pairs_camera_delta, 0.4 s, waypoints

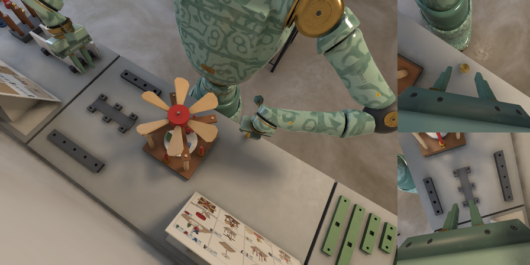R -380 -222 731, 14 59 79, -60 69 -41, 24. L 203 -6 841, 0 16 99, 97 22 -4, 54. Base. Camera 832, 5 -40 -92

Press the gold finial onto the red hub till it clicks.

R: position x=+0 y=+0 z=+0 | L: position x=+1 y=+2 z=+8 | base forward=+0 left=+0 turn_left=+0.0
